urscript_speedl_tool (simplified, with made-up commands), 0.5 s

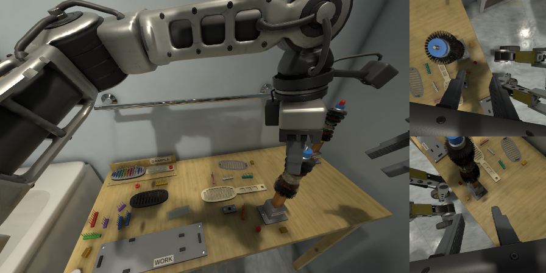R 370 211 210, -55 82 16, 28 0 96, 42. L 165 187 192, 23 97 -10, -41 1 -91, 37. Base. Camera 1246, 0 58 82, 100 0 0

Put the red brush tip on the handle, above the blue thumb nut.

right: speedl(in_tool([0.000, 0.000, 0.000, 0.00, 0.00, 0.00]), a=5)
right: rq_move(158)
left: speedl(in_tool([-0.070, 0.012, 0.206, 0.19, 0.49, -0.46]), a=5)
left: rq_move(168)
set_base([0.000, 0.000, 0.000])
